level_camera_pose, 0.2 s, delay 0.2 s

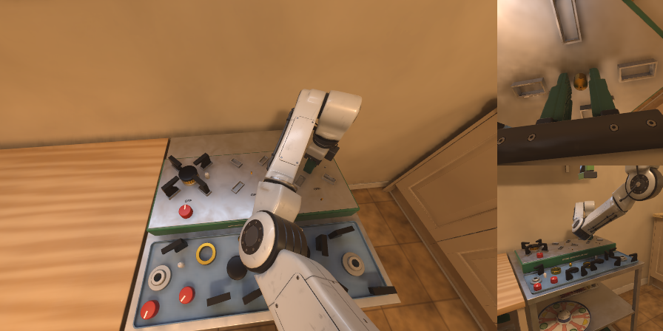R 213 462 333, 0 100 0, 64 0 77, 26. Base. Head 10 54. Camera 1329, 0 81 59, 100 0 0
R553615333500600500564500577026 B500500500 E500500

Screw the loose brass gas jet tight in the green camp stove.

R553616333500600500518500598000
